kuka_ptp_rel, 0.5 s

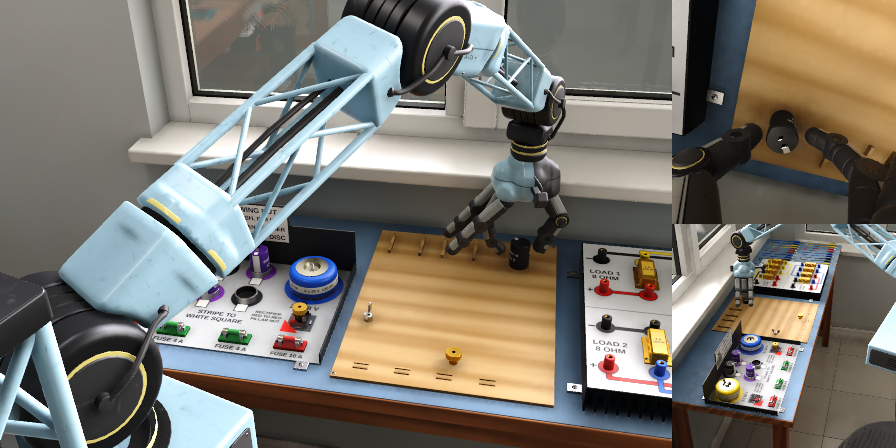R joints 18 63 13 63 -14 56 -124, 902 -172 50, -1 0 -100, -50 86 0, 48, tips 0 -37 176, 30 125 157, 0 34 178, -30 123 159. Torso joints 506. Base. Camera -294 -512 841, 73 44 -52, 49 -87 -4

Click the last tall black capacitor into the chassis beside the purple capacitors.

GRIP(15.8)
SET_thumb({thumb_x 0.0, thumb_y 14.5, thumb_z -0.9})
SET_index({index_x 0.0, index_y -1.4, index_z 0.9})
SET_middle({middle_x 0.0, middle_y -17.7, middle_z -2.5})
SET_ring({ring_x 0.0, ring_y -1.2, ring_z 1.1})
